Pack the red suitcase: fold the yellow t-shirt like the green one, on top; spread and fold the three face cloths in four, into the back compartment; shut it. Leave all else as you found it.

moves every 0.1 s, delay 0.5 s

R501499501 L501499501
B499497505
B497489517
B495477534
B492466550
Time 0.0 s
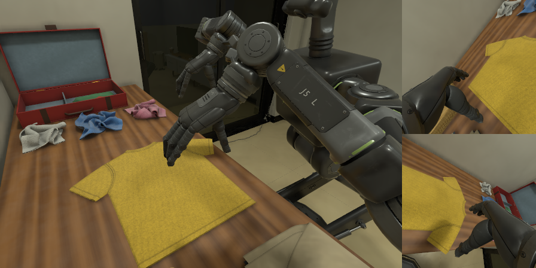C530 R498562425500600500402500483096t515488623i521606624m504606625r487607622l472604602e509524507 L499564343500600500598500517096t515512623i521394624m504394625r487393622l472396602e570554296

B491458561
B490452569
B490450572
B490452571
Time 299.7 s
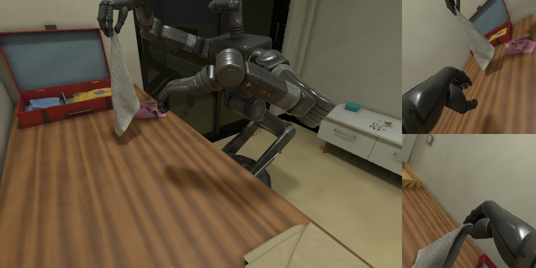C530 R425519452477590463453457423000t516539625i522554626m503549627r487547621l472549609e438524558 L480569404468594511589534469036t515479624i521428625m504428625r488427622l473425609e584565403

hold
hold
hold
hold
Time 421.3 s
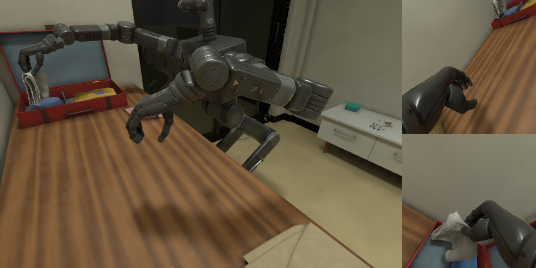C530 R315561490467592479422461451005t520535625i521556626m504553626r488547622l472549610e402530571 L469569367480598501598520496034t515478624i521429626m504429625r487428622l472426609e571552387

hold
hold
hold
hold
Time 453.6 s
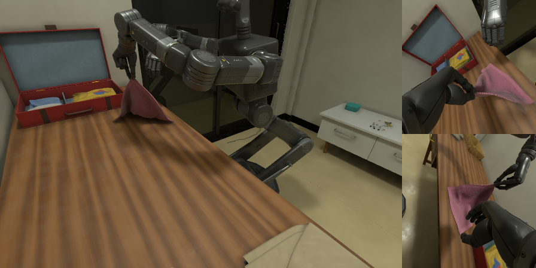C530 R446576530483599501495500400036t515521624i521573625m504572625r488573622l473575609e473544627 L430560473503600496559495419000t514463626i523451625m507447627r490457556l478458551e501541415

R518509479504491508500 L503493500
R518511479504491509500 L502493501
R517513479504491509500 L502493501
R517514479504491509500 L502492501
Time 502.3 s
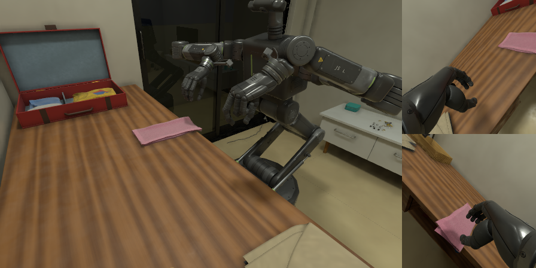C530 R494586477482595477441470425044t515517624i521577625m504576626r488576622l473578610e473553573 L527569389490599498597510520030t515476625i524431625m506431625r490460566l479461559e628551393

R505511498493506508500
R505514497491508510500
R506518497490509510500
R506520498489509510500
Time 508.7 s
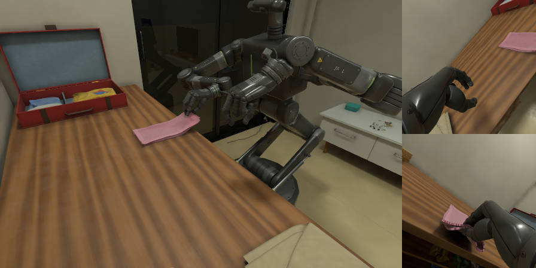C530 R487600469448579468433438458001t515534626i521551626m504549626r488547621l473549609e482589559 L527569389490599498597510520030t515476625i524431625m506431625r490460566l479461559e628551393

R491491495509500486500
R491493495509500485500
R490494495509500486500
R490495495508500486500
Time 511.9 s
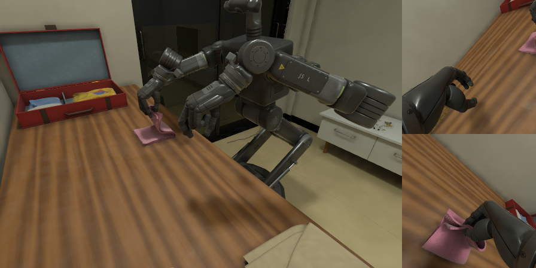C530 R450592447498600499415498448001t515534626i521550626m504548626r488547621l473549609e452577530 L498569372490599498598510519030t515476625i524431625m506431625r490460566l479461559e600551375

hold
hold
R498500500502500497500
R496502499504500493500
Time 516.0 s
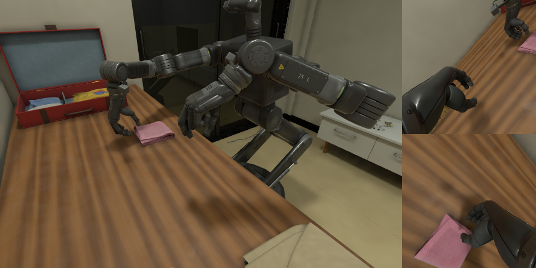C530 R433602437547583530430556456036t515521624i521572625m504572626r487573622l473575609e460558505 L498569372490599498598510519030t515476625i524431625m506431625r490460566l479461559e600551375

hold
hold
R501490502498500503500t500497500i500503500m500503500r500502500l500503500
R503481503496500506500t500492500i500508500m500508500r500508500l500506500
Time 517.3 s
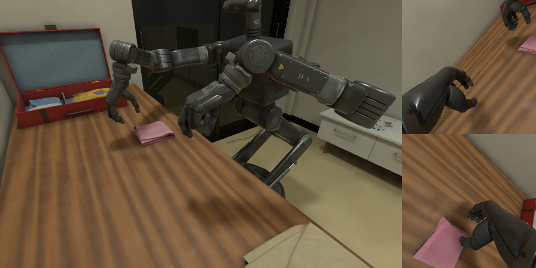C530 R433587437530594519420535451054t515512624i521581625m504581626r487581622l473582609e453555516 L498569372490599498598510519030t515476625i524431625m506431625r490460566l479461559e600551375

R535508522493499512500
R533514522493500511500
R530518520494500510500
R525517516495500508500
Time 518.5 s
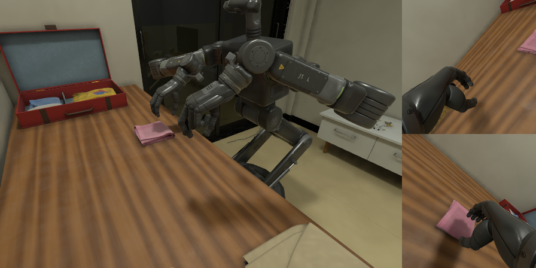C530 R464595456485599491416483448054t515512624i521581625m504582626r487582622l473584609e448569537 L498569372490599498598510519030t515476625i524431625m506431625r490460566l479461559e600551375

R502520506500501500500
R502524506e502511507
R502527504500501499500
R501526503
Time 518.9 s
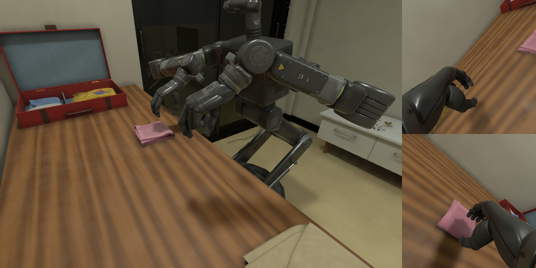C530 R464595456486599491416483448054t515512624i521581625m504582626r487582622l473584609e448569537 L498569372490599498598510519030t515476625i524431625m506431625r490460566l479461559e600551375

R500522502
R500515501
R500507501
R500502501
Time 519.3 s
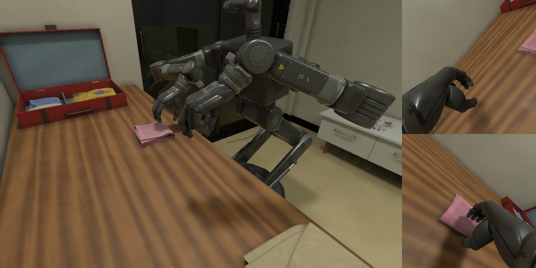C530 R465604458486599492416483449054t515512624i521581625m504582626r487582622l473584609e449573539 L498569372490599498598510519030t515476625i524431625m506431625r490460566l479461559e600551375

hold
hold
R499500501499500501500t500506500i500495500m500495500r500495500l500495500
R499500500499500502500
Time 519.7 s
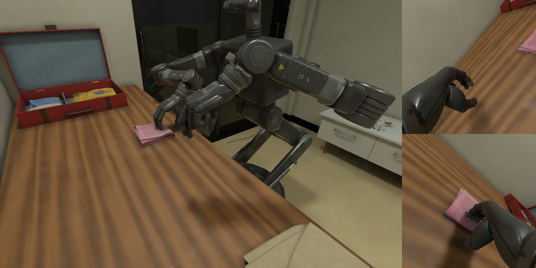C530 R465612458486599492415484449054t515512624i521581625m504581625r487582622l473584609e450577541 L498569372490599498598510519030t515476625i524431625m506431625r490460566l479461559e600551375

R499501500499500502500i500495500m500495500r500495500l500495500
R499501500499500502500t500504500i500495500m500495500r500495500l500495500
R499500500498500502500t500504500i500495500m500495500r500495500l500495500
R499500500498500503500i500495500m500495500r500495500l500495500
R499500500498500503500t500504500i500495500m500495500r500495500l500495500
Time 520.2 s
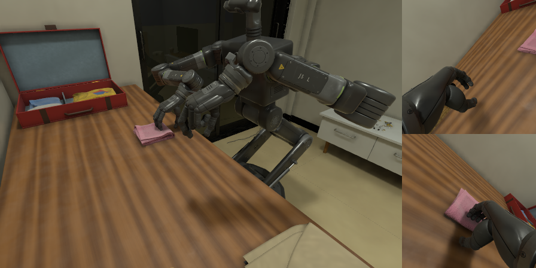C530 R465612458486599491415483449053t515513624i521580625m504581625r487581622l473583609e450578541 L498569372490599498598510519030t515476625i524431625m506431625r490460566l479461559e600551375

R499500500498500503500t500504500i500495500m500495500r500495500l500495500
R499501500498500503500t500504500i500494500m500494500r500495500l500495500
R498501501497500504500t500504500i500494500m500494500r500495500l500495500
R499501501496500506500t500504500i500494500m500494500r500495500l500495500
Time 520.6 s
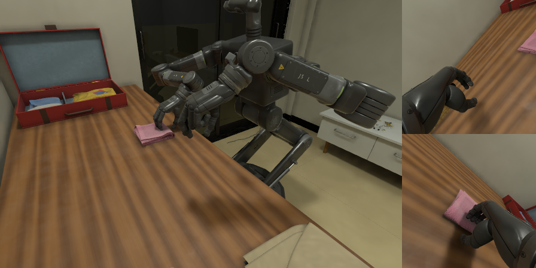C530 R464612458482598490416479450041t515519624i521575625m504575625r487575622l472576609e450578541 L498569372490599498598510519030t515476625i524431625m506431625r490460566l479461559e600551375

R499501501495500508500t500504500i500494500m500494500r500495500l500495500e500501500
R500501501495500509500t500504500i500493500m500494500r500495500l500495500
R499501501494500511500t500504500i500493499m500494499r500494500l500495500
R500502501493500512500t500504500i500492499m500493499r500494500l500495500
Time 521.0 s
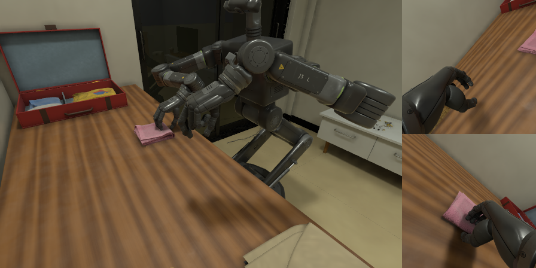C530 R463612457478597487417474450031t515524624i521570626m504570626r487569622l472570609e450579542 L498569372490599498598510519030t515476625i524431625m506431625r490460566l479461559e600551375

R500502501492500512500t499504500i500493499m500494499r500494500l500495500
R500502501495500508500t500504500i500494500m500494500r500494500l500495500
R500501501498501504500t500504500i500494500m501494500r500494499l500495500
Rt500504500i500494499m501494499r500493499l501495500
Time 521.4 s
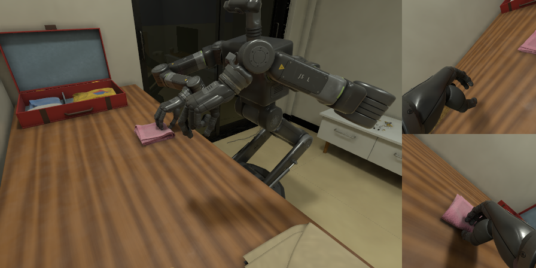C530 R462612457469593481420464452021t515528624i521564626m504564626r487564622l472564609e450579542 L498569372490599498598510519030t515476625i524431625m506431625r490460566l479461559e600551375

Rt500501500i500492499m500493499r501493499l501495500
Ri500492499m500492499r501494500l501495500
Ri499497499r501494499l500496500
Rt500505499i499495498m501496498
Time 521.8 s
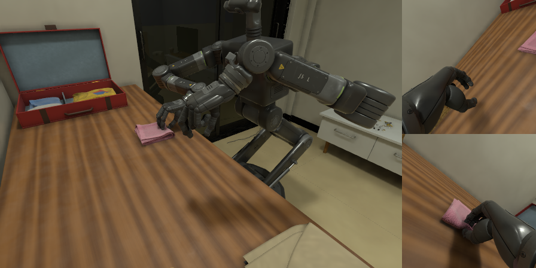C530 R462612456456586473427448456010t515532624i521558626m503558626r487557622l472558609e451581542 L498569372490599498598510519030t515476625i524431625m506431625r490460566l479461559e600551375

Rt500511497i499492497m501496497
Rt501517495i499488496m501494496
Rt501520494i499486495m500493496
hold
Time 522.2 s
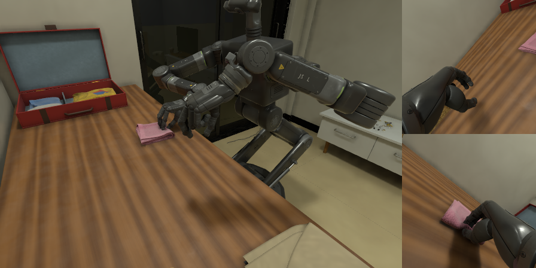C530 R462611456455585473427447457008t515532625i522555627m504555627r487552622l473552609e451582541 L498569372490599498598510519030t515476625i524431625m506431625r490460566l479461559e600551375

R499497501
R498489500500499499500e497491500
R495478498501499498500e495484500
R492467496501498497500e493478500
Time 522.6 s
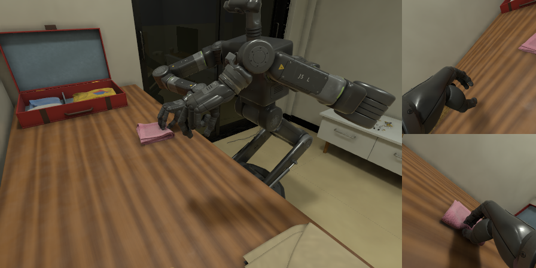C530 R462611456455585474427447457007t515532625i521554626m504554627r487549622l472549609e451582541 L498569372490599498598510519030t515476625i524431625m506431625r490460566l479461559e600551375

R489462494502498496500m501493497e493477500
R486461493502499495500e493476499
R483462492503500495500e495476498
R482463492503500495500t501519494e496477498
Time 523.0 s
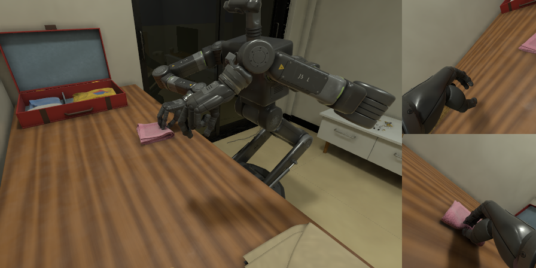C530 R461610456455585474427448456005t515533625i522553626m503553626r487549622l472549609e451581541 L498569372490599498598510519030t515476625i524431625m506431625r490460566l479461559e600551375

R481463493503500496500r500499500e497477498
R481465495502500496500e497479500
R479464497501500497500e497479502
R478465501501500497500e497480506
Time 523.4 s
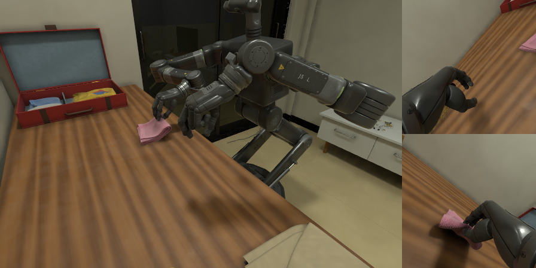C530 R457597454460588475425453453005t515533625i522553626m504553626r488548622l472549609e448572541 L498569372490599498598510519030t515476625i524431625m506431625r490460566l479461559e600551375

R477467505501500498500
R475467508501500498500
R474470510501500498500
R473470512501500498500
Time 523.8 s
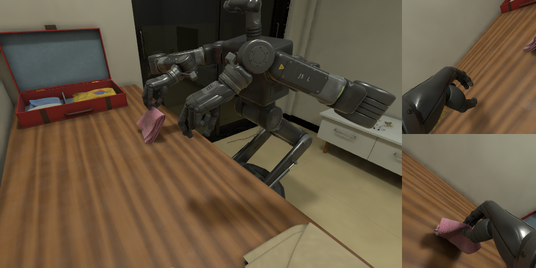C530 R450583450466592479422460451005t516533625i522553626m504552626r488548622l472549609e447563541 L498569372490599498598510519030t515476625i524431625m506431625r490460566l479461559e600551375

R473474515
R473476519
R472479522
R472481524e501492524
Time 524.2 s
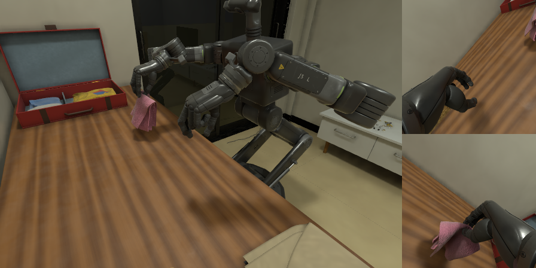C530 R442572451469593480421463451005t516532625i522552626m504552626r487548622l472549609e445556544 L498569372490599498598510519030t515476625i524431625m506431625r490460566l479461559e600551375

R476486523
R481489519
R489494512
R495497506
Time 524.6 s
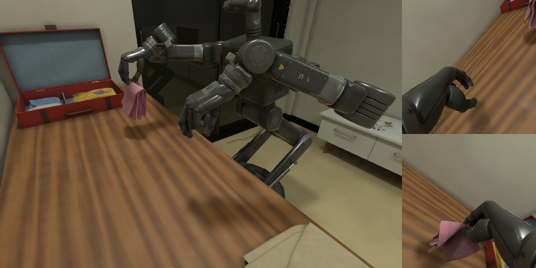C530 R430560457471594482420466450005t516532625i522552626m504552626r487548622l472549609e445551550 L498569372490599498598510519030t515476625i524431625m506431625r490460566l479461559e600551375

hold
hold
hold
R501499501
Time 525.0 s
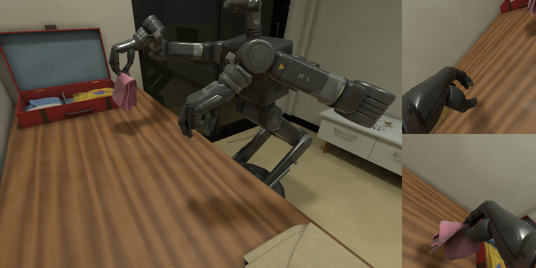C530 R421554465471594481420465450005t516532625i522552626m504552626r487548622l472549609e446549559 L498569372490599498598510519030t515476625i524431625m506431625r490460566l479461559e600551375

B504497500
B512489500
B523479500
B534470500
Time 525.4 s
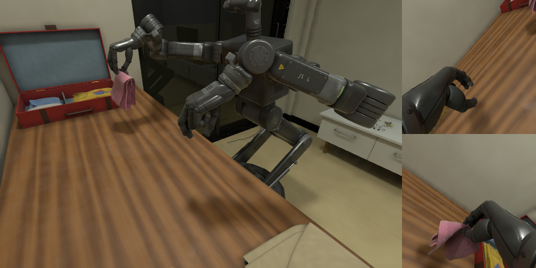C530 R419554466471594481420465450005t516532625i522552626m504552626r487548622l472549609e446549560 L498569372490599498598510519030t515476625i524431625m506431625r490460566l479461559e600551375

B542463500
R497501500500500499500 B547459500
B548458500
B546459499
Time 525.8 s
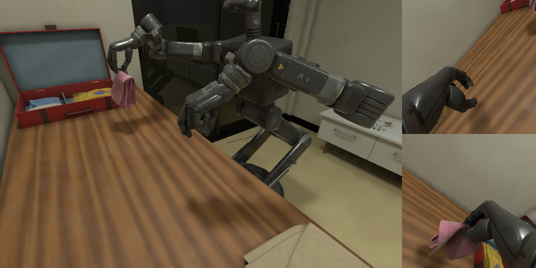C530 R418553466470594482421465450005t516532625i522552626m504552626r487548622l472549609e443549561 L497569372489599498597511519030t515476625i524431625m506431625r490460566l479461559e598551376

B540464500
R504497502 B533471500
B524479500
B512489500
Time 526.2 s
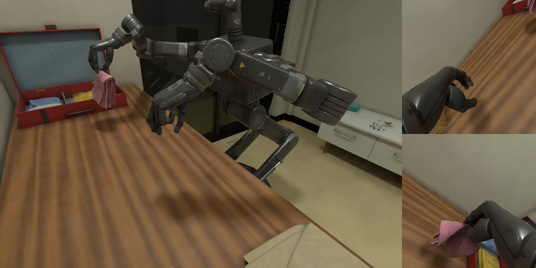C530 R396554470471594482420466450005t516532625i522552626m504552626r487548622l472549609e423549564 L475569377490599498598510519030t515476625i524431625m506431625r490460566l479461559e576551379

hold
hold
hold
hold
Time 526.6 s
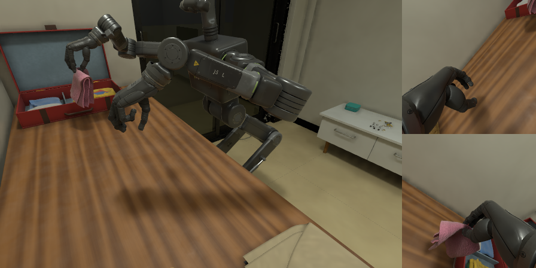C530 R374555474472594482420466450005t516532625i522552626m504552626r487548622l472549609e400549568 L453569380490600498598510519030t515476625i524431625m506431625r490460566l479461559e554551384

hold
hold
hold
hold
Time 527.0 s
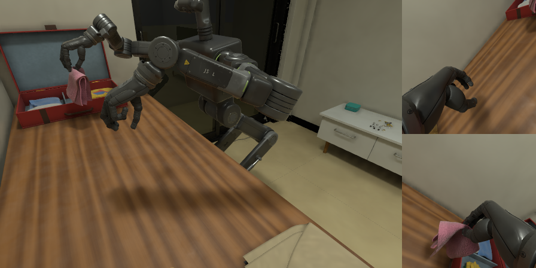C530 R370554475471594481420466450005t516532625i522552626m504552626r487548622l472549609e396549569 L449569381490599498598510519030t515476625i524431625m506431625r490460566l479461559e551551384

R501499501
L500499501
R499500502
R493498506
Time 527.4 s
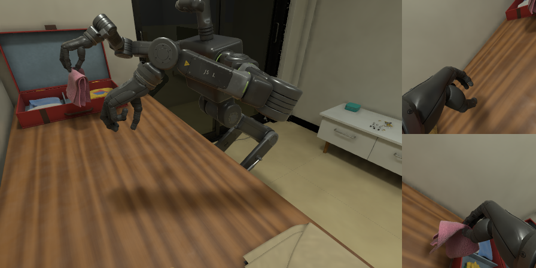C530 R369554475471594482420466450005t516532625i522552626m504552626r487548622l472549609e396549569 L448569381490599498598510519030t515476625i524431625m506431625r490460566l479461559e550551384

R485496512500499500500
R475496519499499501500
R468496524499498501500
R464497526499498501500
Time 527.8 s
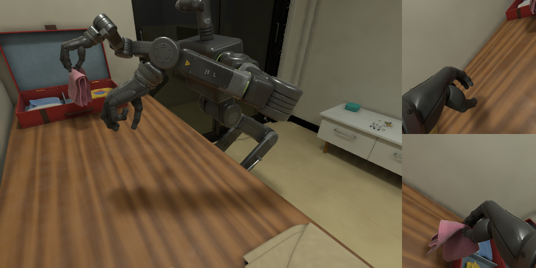C530 R369554475471594482420466450005t516532625i522552626m504552626r487548622l472549609e396549569 L448569381490599498598510519030t515476625i524431625m506431625r490460566l479461559e550551384

R463496526
R463498526499499501500
R463498526499499502500e504500516
R464499526499498502500
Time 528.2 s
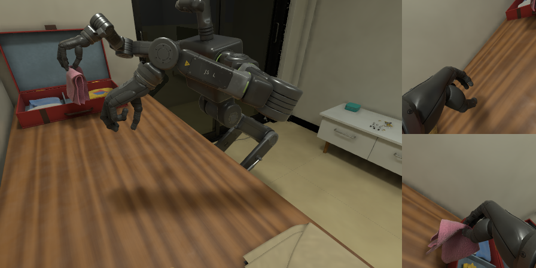C530 R364553478471594481421465450005t516532625i522552626m504552626r488548622l472549609e396550572 L448569381490599498598510519030t515476625i524431625m506431625r490460566l479461559e550551384

R463498526499498502500
R463500526
R464501525499498501500
R464503526499498501500
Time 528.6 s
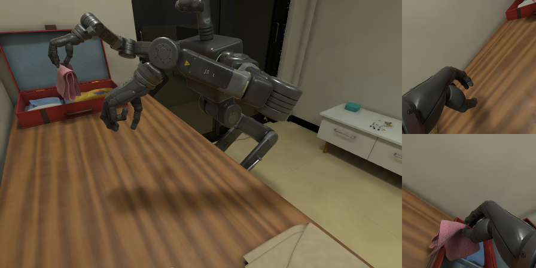C530 R349553488471593480422464448005t516532625i522552626m504552626r488548622l472549609e398552580 L448569381490599498598510519030t515476625i524431625m506431625r490460566l479461559e550551384

R464504526499498502500
R464504526499499502500
R465505525499499502500
R471505520499499501500
